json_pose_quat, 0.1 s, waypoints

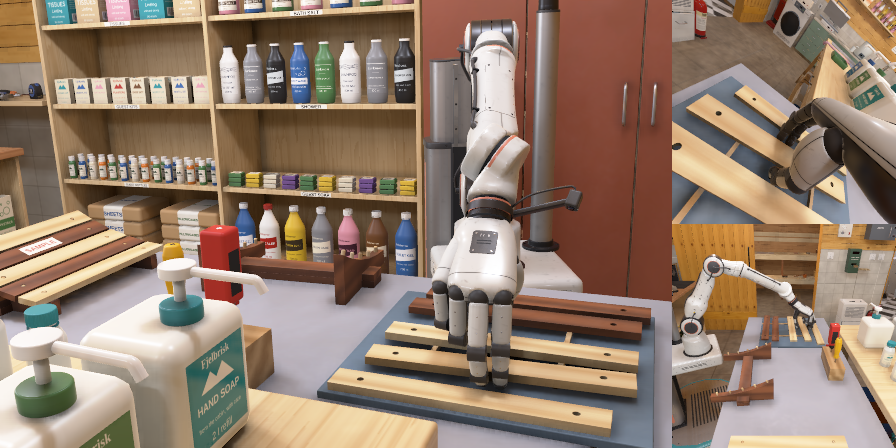R 735 -121 36, 1 0 -100, 94 -34 1, 52, tips 21 29 176, 33 103 178, 9 103 178, -14 57 94, -30 56 84. Base. Camera 1628 -311 483, -96 -2 -26, -1 100 -4
{"arm": {"position": [0.735, -0.121, 0.036], "rotation": [0.001, 0.819, 0.574, 0.005], "gripper": 0.052, "thumb": [0.021, 0.029, 0.176], "index": [0.033, 0.103, 0.178], "middle": [0.009, 0.103, 0.178], "ring": [-0.014, 0.057, 0.094], "little": [-0.030, 0.056, 0.084]}, "base": [0.000, 0.000, 0.000]}

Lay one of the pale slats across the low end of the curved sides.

{"arm": {"position": [0.735, -0.122, 0.037], "rotation": [0.002, 0.821, 0.571, -0.001], "gripper": 0.045, "thumb": [0.022, 0.033, 0.176], "index": [0.033, 0.099, 0.178], "middle": [0.009, 0.098, 0.177], "little": [-0.030, 0.056, 0.083]}}
